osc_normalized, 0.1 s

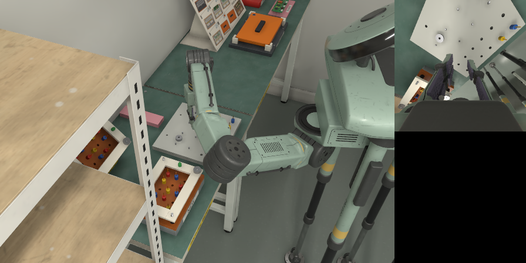R 583 -136 115, -1 1 -100, -94 -34 0, 31. Base. Camera 501 899 1094, 6 -71 -71, -100 -8 0

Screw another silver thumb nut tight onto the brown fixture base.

[0.004, -0.122, 0.001, 0.006, 0.002, 0.244, 0.48, 0.000, 0.000, 0.000]
